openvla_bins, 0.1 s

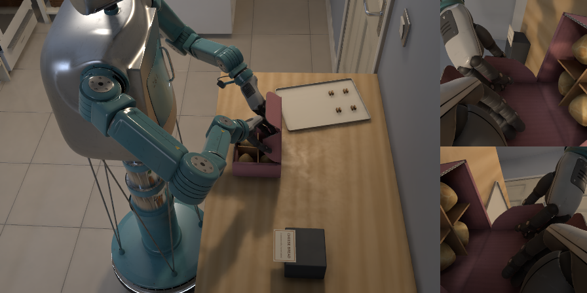R 154 -14 1534, 68 56 48, 29 -80 52, 27, tips 15 18 125, 21 60 126, 4 60 126. L 165 -103 1608, 69 47 55, -12 -67 73, 27, tips 14 -18 125, 21 -60 126, 4 -61 125. Base. Camera 1309, -5 -65 -76

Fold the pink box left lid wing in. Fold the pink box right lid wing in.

127 128 128 127 124 126 22 128 128 128 128 127 128 128 127 128 128 129 127 129 132 131 25 128 128 128 128 129 128 128 129 128 128 128 128
